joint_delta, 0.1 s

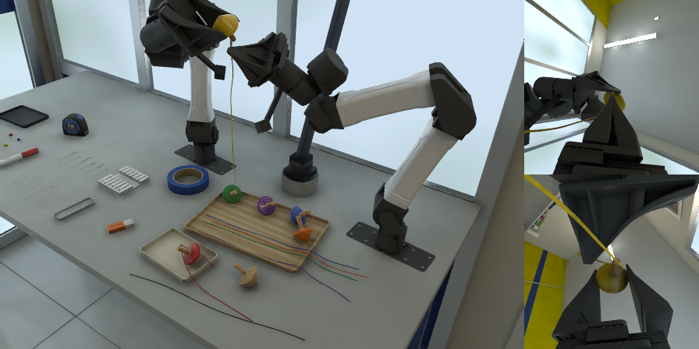R joints 29 -9 106 -54 39 64, 283 5 494, 0 89 46, -91 -20 37, 46. L joints 66 -20 133 -67 110 -74, 290 24 455, 59 -48 65, -6 77 63, 0. Camera 933 603 750, -66 -52 -54, -63 78 2

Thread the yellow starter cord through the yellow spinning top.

R500500500500500500495 L435489542486454544500
